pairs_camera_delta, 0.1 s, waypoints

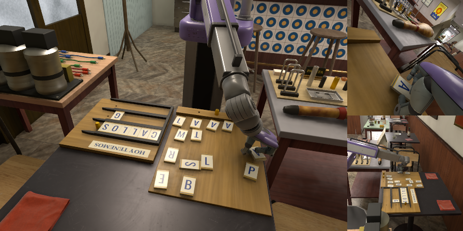R 282 130 763, -5 83 56, 98 -5 16, 22, tips 16 19 106, 16 76 106, 6 36 86, -9 31 78, -19 32 70. Base. Camera 545, 3 -82 -57

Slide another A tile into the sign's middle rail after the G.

position x=+0 y=+9 z=+6 rotation rx=-0.1 ry=+0.0 rz=+0.0 grip=-1 thumb thumb_x=+0 thumb_y=+0 thumb_z=+0 index index_x=+0 index_y=+0 index_z=+0 middle middle_x=+0 middle_y=-1 middle_z=+0 ring ring_x=+0 ring_y=+0 ring_z=-1 little little_x=+0 little_y=+0 little_z=+0 | base forward=+0 left=+0 turn_left=+0.0
